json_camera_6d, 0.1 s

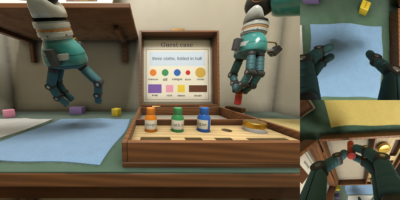R 265 -37 364, -17 98 13, -1 13 -99, 8, tips 0 -12 145, 12 13 147, -12 11 146. L -183 -4 331, 2 83 56, 100 0 -5, 67, tips 0 43 146, 12 -41 146, -12 -42 146. Base. Head 0 7. Camera 121, 0 -99 -12
{"right": {"position": [0.265, -0.037, 0.364], "rotation": [0.986, 0.166, 0.013, -0.008, 0.127, -0.992], "gripper": 0.008, "thumb": [0.000, -0.012, 0.145], "index": [0.012, 0.013, 0.147], "middle": [-0.012, 0.011, 0.146]}, "left": {"position": [-0.183, -0.004, 0.331], "rotation": [0.040, -0.562, 0.826, 0.999, 0.002, -0.047], "gripper": 0.067, "thumb": [0.000, 0.043, 0.146], "index": [0.012, -0.041, 0.146], "middle": [-0.012, -0.042, 0.146]}, "base": [0.000, 0.000, 0.000], "head": [-0.001, 0.119]}

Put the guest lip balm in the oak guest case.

{"right": {"position": [0.248, -0.036, 0.342], "rotation": [0.987, 0.159, -0.005, -0.025, 0.122, -0.992], "gripper": 0.000, "thumb": [0.000, -0.003, 0.141], "index": [0.012, 0.003, 0.143], "middle": [-0.012, 0.005, 0.144]}, "left": {"position": [-0.218, 0.005, 0.347], "rotation": [0.028, -0.569, 0.822, 1.000, 0.005, -0.030], "gripper": 0.068, "thumb": [0.000, 0.043, 0.146], "index": [0.012, -0.042, 0.146], "middle": [-0.012, -0.042, 0.146]}, "base": [0.000, 0.000, 0.000], "head": [-0.002, 0.120]}
